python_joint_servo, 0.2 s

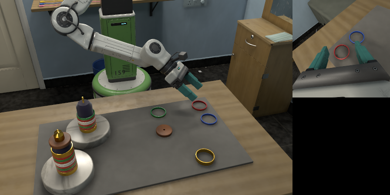R joints 65 54 -145 114 -22 -27 -115, 681 200 80, 47 66 -59, 82 -58 0, 73. Torso joints 538. Base. Camera 1478 -162 669, -79 17 -58, 21 98 -1
arm.servo_j([1.128, 0.948, -2.532, 1.995, -0.379, -0.476, -2.012])
arm.gripper.move(0.073)
torso.move(0.538)
base.move(0.000, 0.000, 0.000)

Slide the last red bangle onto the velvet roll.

arm.servo_j([1.110, 0.925, -2.529, 1.956, -0.387, -0.453, -2.016])
